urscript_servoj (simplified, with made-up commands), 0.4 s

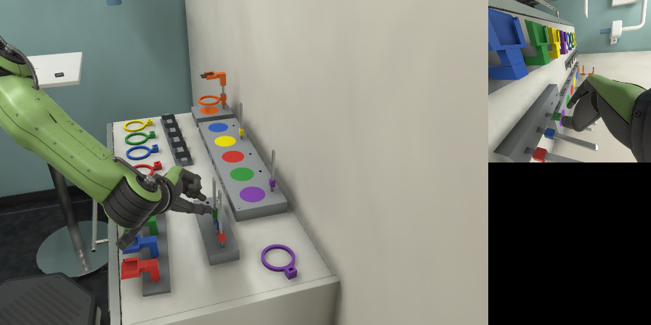R joints -34 64 30 71 -3, 221 -692 88, 66 -40 -64, 56 83 6, 10, tips 15 29 124, 15 65 125, 6 43 74, -10 40 66. Torso joints 857. Base. Camera -268 -1123 602, 70 47 -54, 56 -83 0
servoj([-0.5957, 1.1111, 0.5281, 1.2477, -0.0548])
rq_move(228)
set_thumb([0.015, 0.029, 0.124])
set_index([0.015, 0.065, 0.125])
set_middle([0.006, 0.043, 0.074])
set_ring([-0.010, 0.040, 0.066])
set_torso([0.857])
set_base([0.000, 0.000, 0.0000])

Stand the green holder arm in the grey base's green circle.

servoj([-0.5788, 1.1060, 0.5259, 1.2251, -0.0528])
rq_move(229)
set_base([0.000, 0.000, 0.0001])
